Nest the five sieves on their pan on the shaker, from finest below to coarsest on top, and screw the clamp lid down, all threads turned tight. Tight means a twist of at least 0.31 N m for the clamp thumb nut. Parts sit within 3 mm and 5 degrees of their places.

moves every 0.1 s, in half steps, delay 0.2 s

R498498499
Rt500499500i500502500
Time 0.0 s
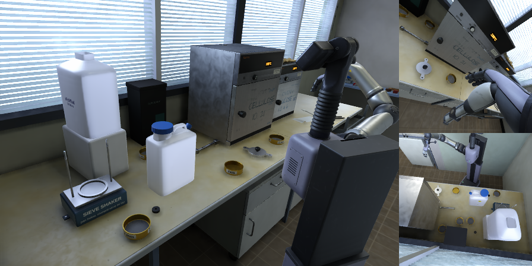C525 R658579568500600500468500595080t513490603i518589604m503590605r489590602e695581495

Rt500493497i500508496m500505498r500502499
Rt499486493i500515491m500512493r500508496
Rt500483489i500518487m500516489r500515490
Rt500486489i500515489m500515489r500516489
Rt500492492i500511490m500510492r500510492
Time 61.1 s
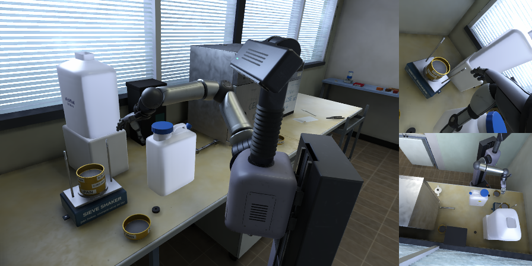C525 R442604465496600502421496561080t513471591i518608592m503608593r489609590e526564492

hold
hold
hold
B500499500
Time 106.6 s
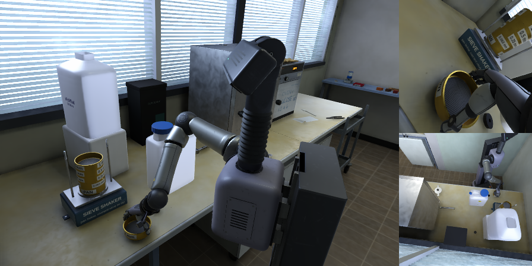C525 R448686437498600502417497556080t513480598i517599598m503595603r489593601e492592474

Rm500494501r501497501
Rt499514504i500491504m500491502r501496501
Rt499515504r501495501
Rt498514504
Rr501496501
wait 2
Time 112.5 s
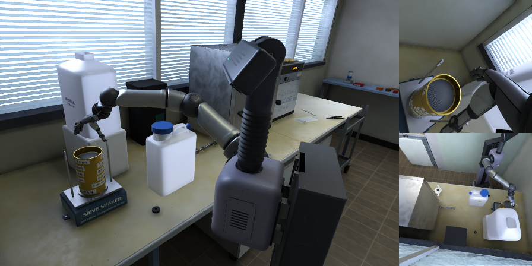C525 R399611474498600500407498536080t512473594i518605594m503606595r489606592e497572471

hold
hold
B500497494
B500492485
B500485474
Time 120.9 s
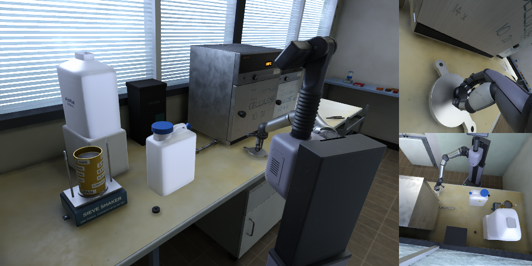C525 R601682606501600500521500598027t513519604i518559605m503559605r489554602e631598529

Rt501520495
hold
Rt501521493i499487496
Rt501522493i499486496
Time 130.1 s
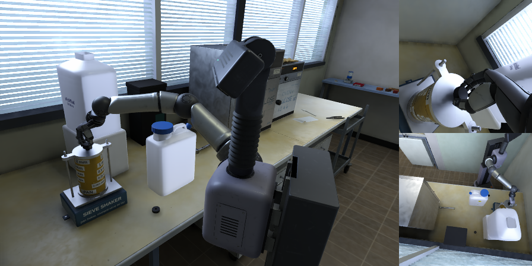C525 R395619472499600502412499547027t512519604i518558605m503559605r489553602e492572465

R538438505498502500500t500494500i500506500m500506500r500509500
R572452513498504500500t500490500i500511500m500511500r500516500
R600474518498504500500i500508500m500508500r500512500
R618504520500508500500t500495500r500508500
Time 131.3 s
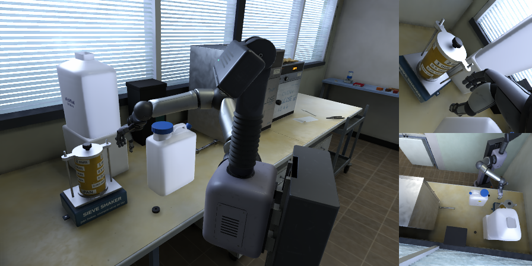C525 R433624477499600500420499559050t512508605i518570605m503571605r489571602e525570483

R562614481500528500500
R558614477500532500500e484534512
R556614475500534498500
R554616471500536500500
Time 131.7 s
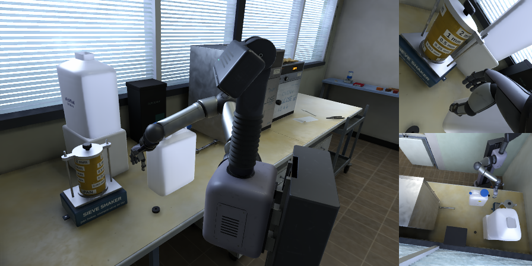C525 R445644475499600501430499571050t512508605i518570605m503571605r489571602e528575486

R551614469500538500500
R549610467498538500500
R543600469498536500500
R534580473500530500500
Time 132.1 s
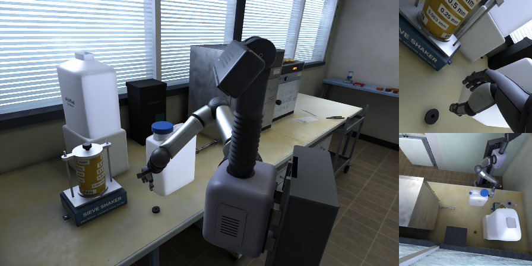C525 R455664471500600501447499585050t512508605i518570605m503571605r489571602e521581487

R524558480500522500500
R514530488
R506512494500506500500
hold
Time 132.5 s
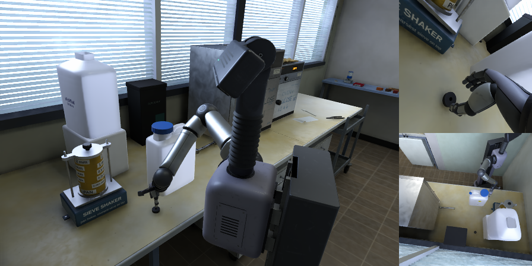C525 R461679466500600500463500593050t512508605i518570605m503571605r489571602e511587485

hold
hold
hold
hold
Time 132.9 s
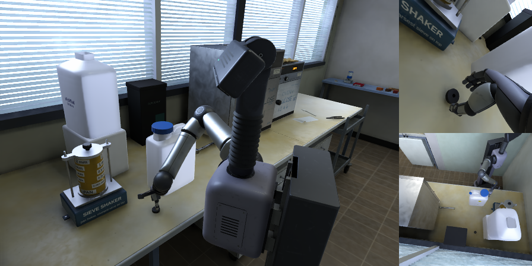C525 R462681466500600500466500594050t512508605i518570605m503571605r489571602e509588485

R500500500
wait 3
R500514498
R500530498
R500540498e488528500
R500538498e486526498
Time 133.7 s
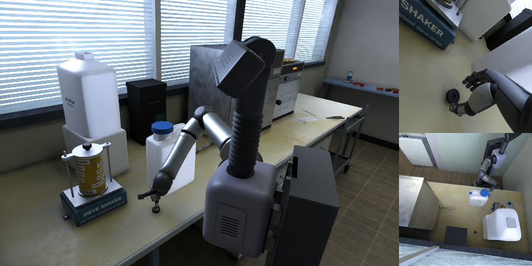C525 R462683466500600500466500594050t512508605i518570605m503571605r489571602e509589485

R500524498e492516500
Re496506500
R500502498
R500500498
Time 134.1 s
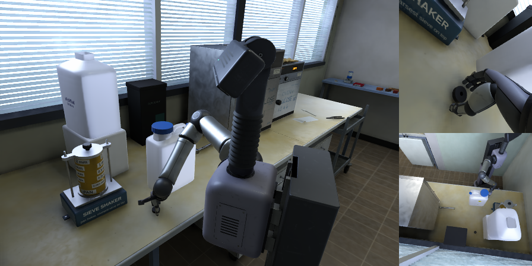C525 R462688466500600500466500594050t512508605i518570605m503571605r489571602e506593484

hold
Rt500504500i500495500m500496500r500496500
Rt500512500i500488500m500488500r500488500
Rt500509500i500492500m500491500r500491500
Rt501511498i500495499m500497499
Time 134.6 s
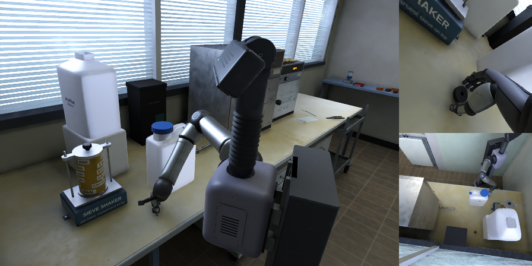C525 R462689466500600500466500594045t512510605i518567605m503568605r489569602e506593484

Rt500501500i500497500m500498500r500497500
Rt500506499i500496500r500495500
Rt502522494i499486497m500492499
Rt504537483i499479492m501489496
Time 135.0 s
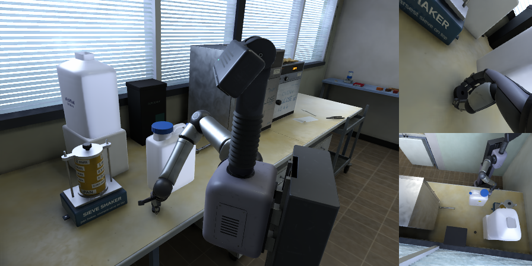C525 R462689466500600500466500594030t513518604i518561605m503561605r489560602e506593484

Ri499478492m501488496
Rt504532487m501487496r500497500
Rt503527489i500480494
Rt502523492i500484496m500490497
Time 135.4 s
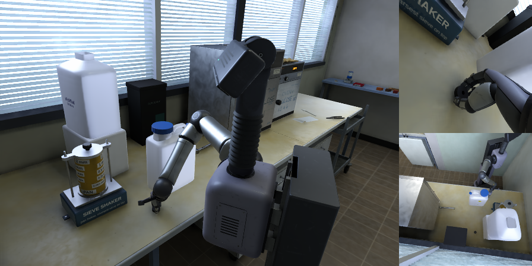C525 R462689466500600500466500594025t513522604i517560605m503561605r489556602e506593484

Rt501517495i500488497m500493498
Rt501511497i499491498m500494498
Rt500508499i499493499m501495499
Rt500506499i499495499m501496499
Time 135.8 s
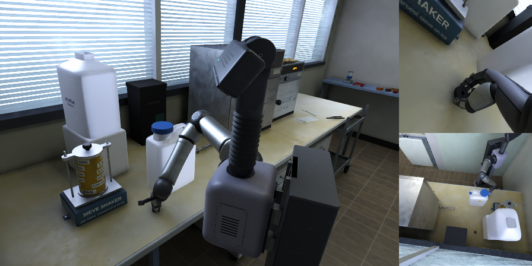C525 R462689466500600500466500594026t513521604i518559605m503560605r489554602e506593484

Rt500505499i500496499m500497499
Rt500504499i500497499
Rt500505499
R500494498t501510498i500495499
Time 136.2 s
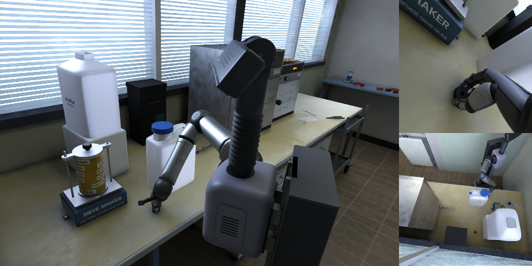C525 R462689466500600500466500594028t512519605i518559605m503560605r489554602e506593484

R500488498t501516497i499492499m501496499
R500474498t502519495i499490498m501494498
R500458498500498500500r500499500
R496442498500496500500t501514497i500490498
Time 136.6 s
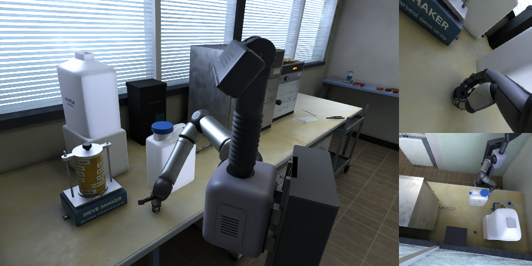C525 R462688466500600500466500594027t513520604i518559605m503560605r489554602e507593484

R492434498500492500500t500511497i500492498m500494499
R482430498500480500500t500509498i500493498m500495499
R470428497500466500500t500508498i499495499m500496499
R462428497500458500500t500507499i499496499
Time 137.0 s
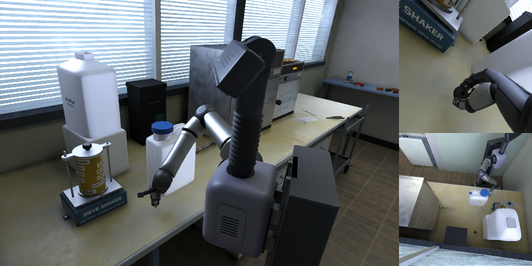C525 R461678466500600500463500593027t513519604i518558605m503559605r489553602e510588485

R460428497500454500500
R458426497500454500500e542476503
R458426495500454500500t501509498e542476503
R458426495500454502500
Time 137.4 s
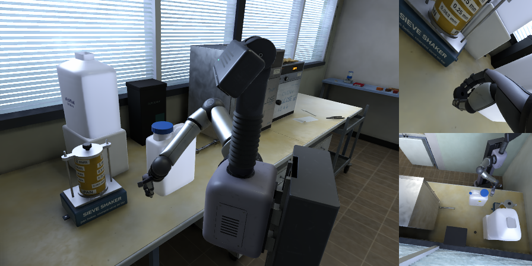C525 R454666466500600500441500581028t512518605i517558605m503559605r489553602e517581486

R458426495500454502500
R458426495500454500500t500510498i500494499
R458426495500454500500t500512498i500493499m500496499
R456426495500454500500t501513497
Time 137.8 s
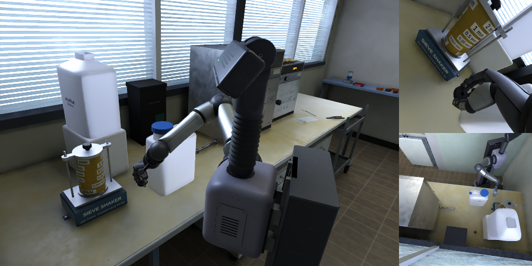C525 R447653465500600499421500562027t513519604i517559605m503559605r489553602e524577486

R456426495500454502500m500495499
R458426495502454502500t500510498i500494499m501496499
R458426495502454502500t500507499i500495499
R458426495500454500500t500505499i500496499e496494496
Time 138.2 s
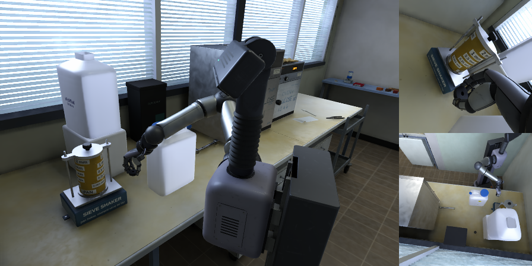C525 R439641464500600499407500538027t513519604i518559606m503560606r489553602e527573485

R458426495500452500500t500504499i500497499m500497499e488500498
R458428495500452500500t500504499e482502498
R458428495500452502500t500505499e476502496
R458428495500454502500t501510498i499496499m500497499e468504495
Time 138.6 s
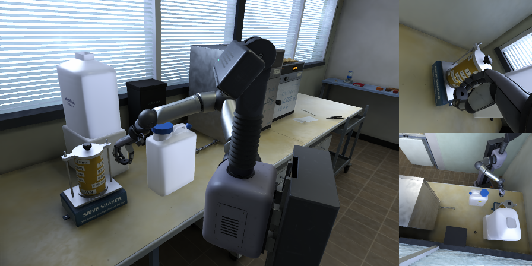C525 R432628464500600499401500511028t512518605i518558605m503559605r489553602e526571484

R458428495502454500500t501515497i499493499m500496499e462506493
R460430495502456500500t501516497m500495499e456504489
R464436495500458500500t501514497i500492498m500495498
R472450494500466500500t501511498i500492498
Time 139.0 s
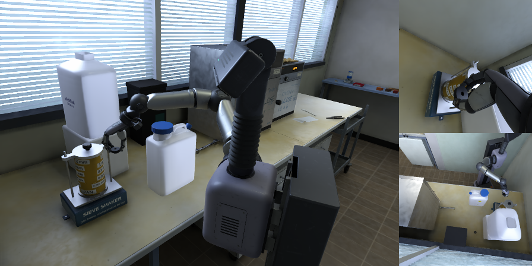C525 R425615463500600500401500483027t513519604i518558606m503559606r489553602e521571483

R480464494500476502500t500508498i500494498m501495498
R490478496t500506499i499496499m501496499
Rt500505499i499497499m500497499
R500496498500498500500t501508498i499496499
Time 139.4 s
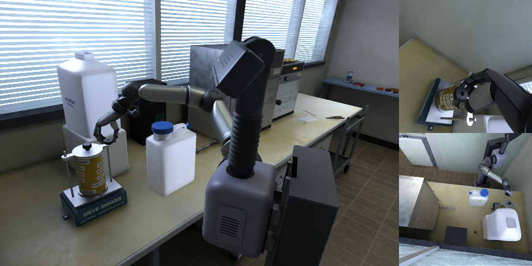C525 R420607463500600499407500464027t513519605i518558605m503559605r489553602e514571481

Rt501510498i500495499m500496499
Rt501513498i500494499
Rt501516496i500492498m501495498
B501499501
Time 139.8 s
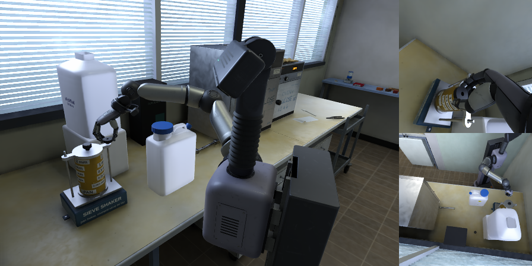C525 R419607463500600499407499463027t513519604i518558605m503559605r489553602e514572480

Rt501512497 B506492510
R500498498t500510498i499493499m500495499 B514481526
B524469542
B530462550
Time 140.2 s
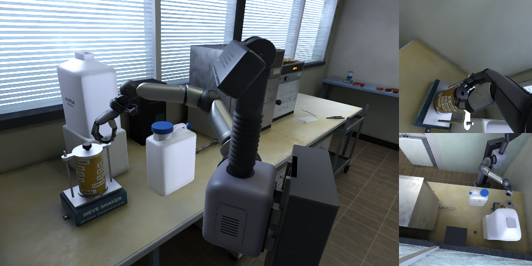C525 R418606462500600500408499461027t513519604i518558605m504559605r489553602e512572482

Rt500510498i500494498 B530462551
Rt500508499i500495499m500496499 B525468543
Rt500506499i500496499 B516479528
R506494487502500500500m500497499
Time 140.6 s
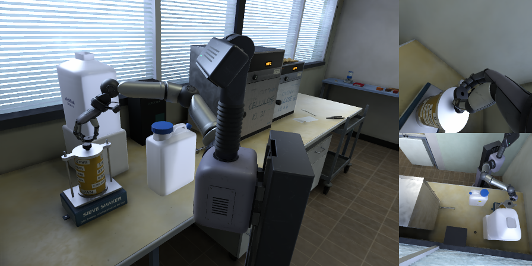C525 R400607464500600499414499448027t513519605i518558605m503559605r489553602e493571494

Rt500506499i500497499
R507494493
hold
Rt501508498i499496499
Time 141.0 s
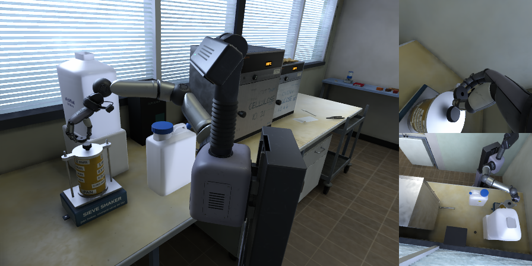C525 R397606462500600500416500446028t512518605i518558605m503559605r489553602e485571498

Rt501510498i499495499m500496499
hold
Rt501513498i500493499m501495499
Rt501514497
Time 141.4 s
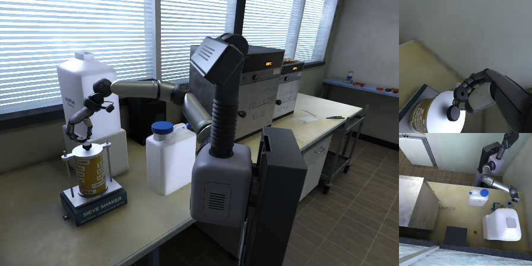C525 R396607463500600499416500446027t513519604i517558605m503559605r489553602e485571498

Rt500512497
Rt500509498i500494499
Rt500506499i500495499m500496499
Rt500505499i499497499
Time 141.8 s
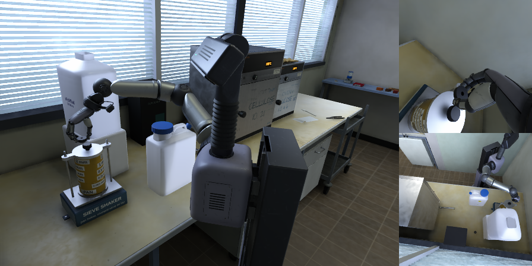C525 R396607463500600499416500446027t513519605i518559606m504560606r489553602e485571498

R495500495500496500500t500504499m500497499
R485502491502488500500t500504499i500498499
R468506486502476500500t501506499
R454512484502466500500t501511498i500495499m500496499
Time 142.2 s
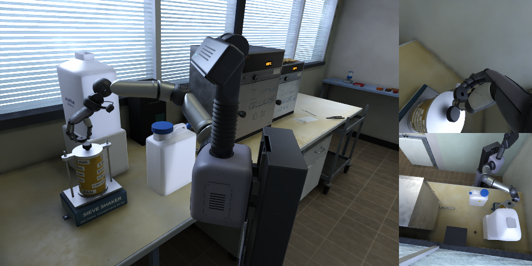C525 R396607463500600499417500445028t512518605i517558605m503559605r489553602e485571498

R442516481500460500500t501516497i499493499m500495499
R438518481500460500500t501517496i499491498m500494498
R446516484500466500500t501515497
R460512487500474502500t500511497i500493498m500494498
